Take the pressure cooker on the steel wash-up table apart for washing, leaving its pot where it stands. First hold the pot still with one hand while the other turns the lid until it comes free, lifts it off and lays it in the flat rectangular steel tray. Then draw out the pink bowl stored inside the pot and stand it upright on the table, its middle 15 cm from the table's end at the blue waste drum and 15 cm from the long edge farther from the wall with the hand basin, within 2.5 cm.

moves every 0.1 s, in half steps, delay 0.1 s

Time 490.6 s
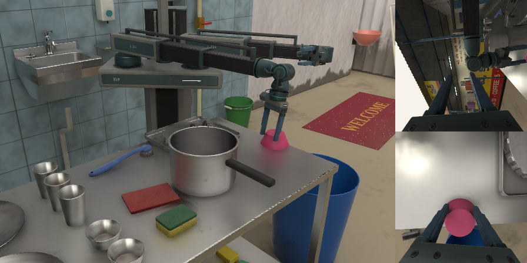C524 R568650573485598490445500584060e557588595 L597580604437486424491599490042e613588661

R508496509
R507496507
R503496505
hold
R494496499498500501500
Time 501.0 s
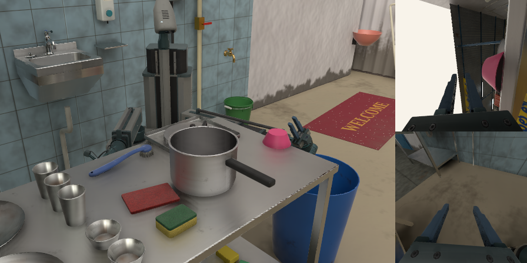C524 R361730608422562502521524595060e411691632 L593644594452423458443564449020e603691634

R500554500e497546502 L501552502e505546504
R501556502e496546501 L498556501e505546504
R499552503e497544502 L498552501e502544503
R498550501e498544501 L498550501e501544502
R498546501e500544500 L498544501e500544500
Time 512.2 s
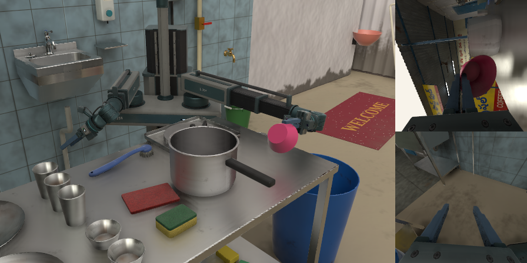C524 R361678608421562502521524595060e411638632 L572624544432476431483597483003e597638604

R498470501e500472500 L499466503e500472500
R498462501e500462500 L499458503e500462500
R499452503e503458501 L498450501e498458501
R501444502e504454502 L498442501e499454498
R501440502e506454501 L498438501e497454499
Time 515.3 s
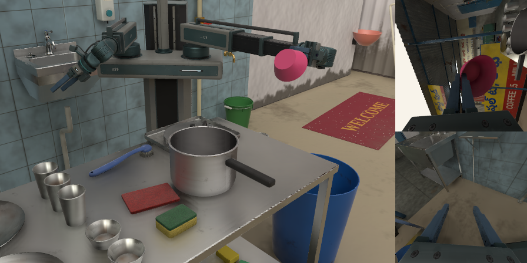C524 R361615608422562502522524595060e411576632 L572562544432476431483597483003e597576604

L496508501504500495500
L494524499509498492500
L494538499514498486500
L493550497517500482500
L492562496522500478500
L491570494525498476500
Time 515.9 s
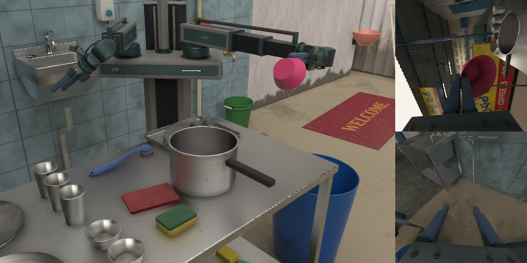C524 R361615608422562502522524595060e411576632 L571571543430491429494600494003e597576605

L491574494525498476500
L489574495527498475500
L489574495527498475500
L491572494525498476500
L493570493525500476500
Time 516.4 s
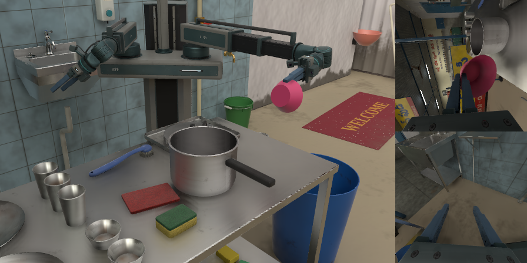C524 R361615608422562502522524595060e411576632 L569591541433523429516597517003e593576602

L490570492525500476500
L490568492527498475500
L491566494524498474500
L491562494525498476500
L492560496525498476500
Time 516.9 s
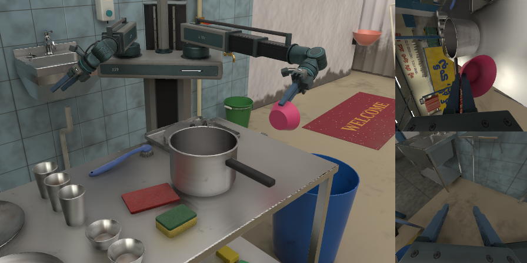C524 R361615608422562502522524595060e411576632 L567610538442553438536585539003e586576595

L491558494525500476500
L491554494527500475500
L493550493525498476500
L494546494525498476500
L492542496526498478500
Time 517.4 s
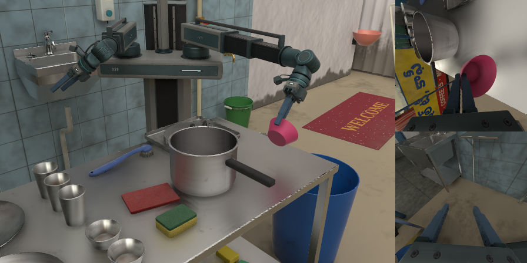C524 R361615608422562502522524595060e411576632 L565625536457577453552564557003e576576585

L492540496526498478500
L492536496527498475500
L495530496525498476500
L495524496526500478500
L493520497526500478500
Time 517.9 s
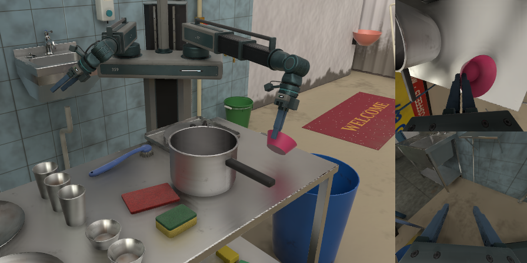C524 R361615608422562502522524595060e411576632 L563635534477593473562536570003e565576571

L495516496526498478500
L496512498525498476500
L496506498525498476500
L496502501528498477500
L497496499528500477500
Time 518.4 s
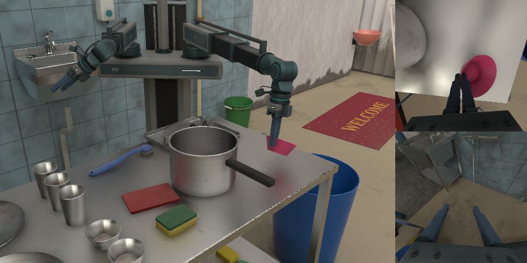C524 R361615608422562502522524595060e411576632 L562639533497600496565504576003e553576557

R499498503 L497492499526500478500
L498486501526498478500
L498482501526498478500
L500480500523498480500
L500480500520500484500
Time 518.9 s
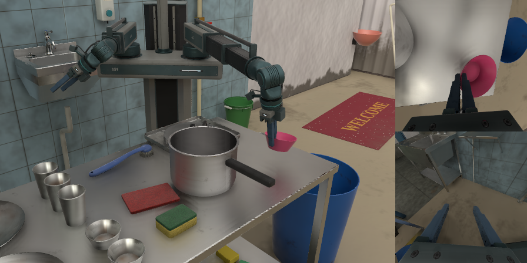C524 R361615608422562502522524595060e411576632 L562637533518596521562473574003e543576542

L499482503515500487500
L498484501512500489500
hold
hold
L499496503
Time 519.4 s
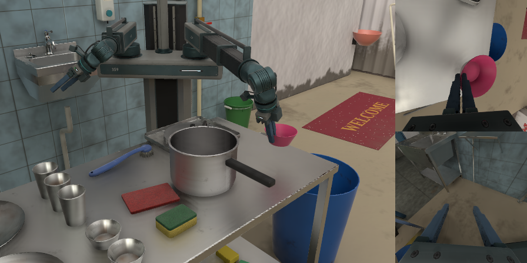C524 R361615608422562502522524595060e411576632 L562634532526591531559459570003e539576537

L499496503
hold
R499508503e500510500 L499506503e501510497
R499522503e500526500 L499522503e501526497
R498540501e499538498 L500538500e502538499
R500550500e497544499 L500550500e503544501
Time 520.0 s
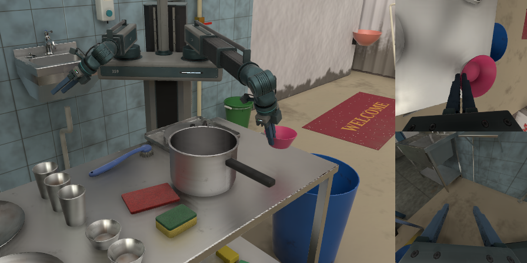C524 R361620608422562502522524595060e411581632 L562639533526591531559460570003e539581537

R498554501e496546501 L499554503e505546504
R499554503e496546501 L499554503e503546505
R499550503e498544501 L499550503e502544499
R499544503e503544501 L500544500e499544496
R499530503e504540499 L498532501e496540491
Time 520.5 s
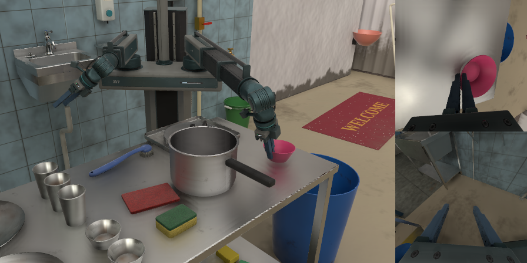C524 R361633608422563502522524595060e410594632 L562652533525592530559461571003e540594538

Re504520499 L498514501e496520493
hold
hold
R500498500
hold
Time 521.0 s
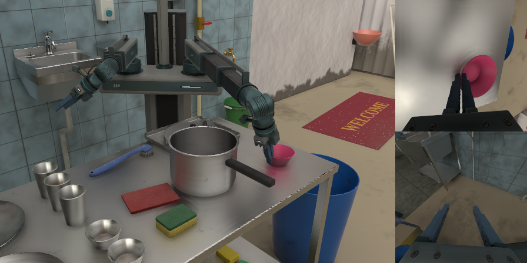C524 R361635608422562502522524595060e411596632 L562654533526591531559460570003e539596537

L499496503500500500539
R499498503
hold
hold
hold
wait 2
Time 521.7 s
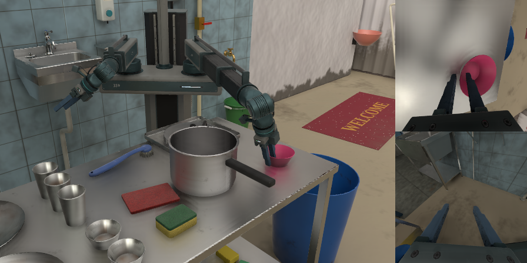C524 R361635608422562502522524595060e411596632 L562654533526591531559460570037e539596537

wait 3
R499496503
R499488503e500492500 L500486500e501492497
R499474503e500476500 L500472500e501476497
R498456501e502462499 L499454503e498462497
R498444501e504456499 L499442503e497456495
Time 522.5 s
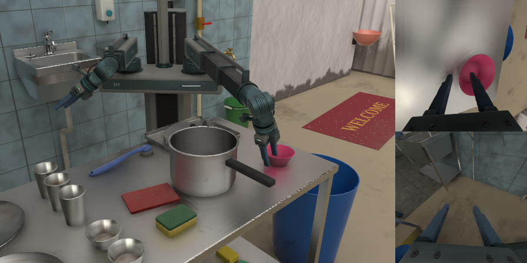C524 R361632608422562502522524595060e411592632 L562651533526591531559459570042e539592537

R501440502e504454499 L499436503e494454492
R501444502e503456501 L500440500e498456494
R498444501e502456499 L500440500e499456496
R498446501e500456500 L499442503e499456498
R499448503e500456500 L499442503e500456500
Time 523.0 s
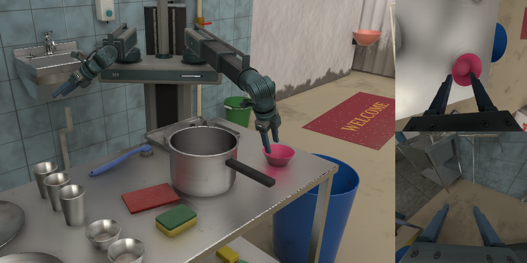C524 R361618608420561502521524595060e411579632 L562637533527591532558458570042e539579536

R499452503e498456501 L499448503e503456501
R499464503e496460501 L501460502e505460504
R498480501e497478499 L499476503e504478502
hold
hold
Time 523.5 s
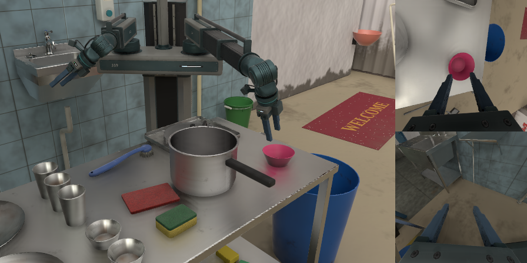C524 R361610608422562502522524595060e411571632 L562629533526591531559460570042e539571537

hold
hold
hold
hold
hold
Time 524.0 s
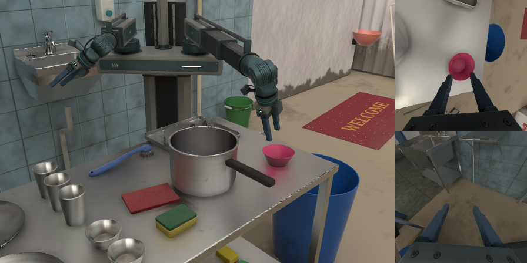C524 R361610608422562502522524595060e411571632 L562629533526591531559459570042e539571537

hold
hold
hold
hold
hold
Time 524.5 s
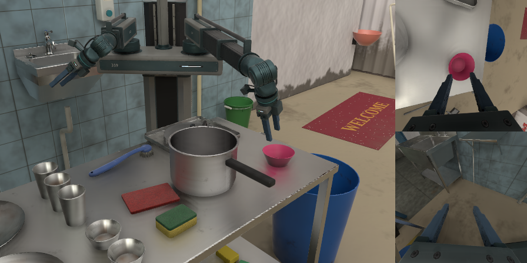C524 R361610608422562502522524595060e411571632 L562629533526591531559459570042e539571537

done
